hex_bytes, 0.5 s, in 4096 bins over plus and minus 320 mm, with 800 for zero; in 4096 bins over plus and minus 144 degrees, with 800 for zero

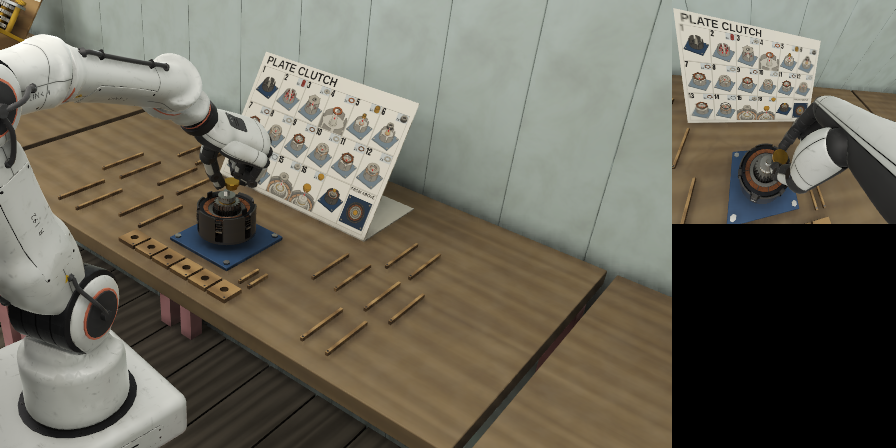R -148 654 1240, -13 94 32, 92 0 39, 12, tips 22 43 176, 22 89 178, 9 64 89, -14 61 79, -31 59 73. Base. Camera 802, 4 51 86, 100 -7 0

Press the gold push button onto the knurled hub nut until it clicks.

84E7E381C7FA7FF812FFF800800800800800800800800800800800800800800800800800800
